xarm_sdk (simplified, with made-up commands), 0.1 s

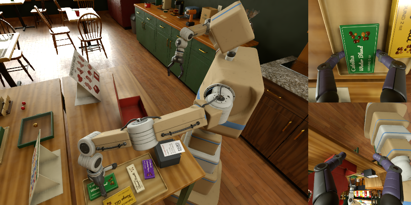R 334 -261 175, 0 43 -90, -100 0 0, 66, tips 0 -42 146, 0 41 146. L 418 577 22, 0 0 -100, -77 64 0, 72, tips 0 46 146, 0 -42 147. Base. Camera 89 780 825, 27 -70 -66, -93 -38 2
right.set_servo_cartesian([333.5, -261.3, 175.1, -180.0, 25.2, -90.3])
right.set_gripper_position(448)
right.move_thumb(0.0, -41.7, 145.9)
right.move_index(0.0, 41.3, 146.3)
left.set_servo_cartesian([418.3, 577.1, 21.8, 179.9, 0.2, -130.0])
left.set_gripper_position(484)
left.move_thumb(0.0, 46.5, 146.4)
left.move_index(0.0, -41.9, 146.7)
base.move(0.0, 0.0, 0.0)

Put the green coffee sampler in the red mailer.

right.set_servo_cartesian([333.7, -261.3, 175.1, -180.0, 25.3, -90.3])
right.move_thumb(0.0, -41.4, 145.9)
right.move_index(0.0, 41.1, 146.3)
left.set_servo_cartesian([418.2, 577.1, 21.8, 179.9, 0.2, -130.0])
left.set_gripper_position(366)
left.move_thumb(0.0, 29.5, 144.2)
left.move_index(0.0, -19.0, 142.5)
base.move(-0.1, 0.1, 0.0)
